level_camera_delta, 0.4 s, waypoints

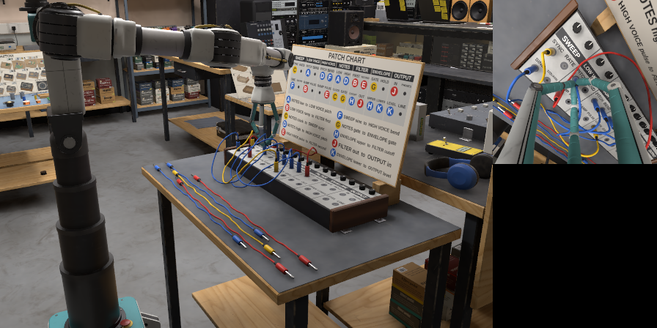R 50 505 1638, 0 100 0, 77 0 -64, 3, tips 0 -5 199, 9 4 199, -8 3 199. Base. Camera 607, -1 34 94, 100 2 0

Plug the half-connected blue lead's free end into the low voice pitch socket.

R502482498500500500525t500485500i507505500m490508500 B501500500
